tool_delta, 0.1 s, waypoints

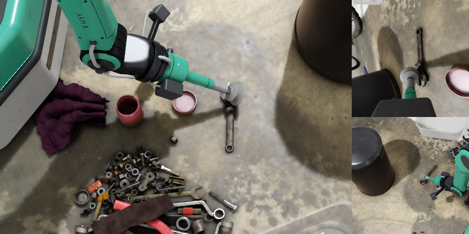R 65 865 344, 78 62 -6, -62 78 5, 40. Camera 895, -5 94 33, 100 5 0

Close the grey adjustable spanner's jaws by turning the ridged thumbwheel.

R494510524500500500500
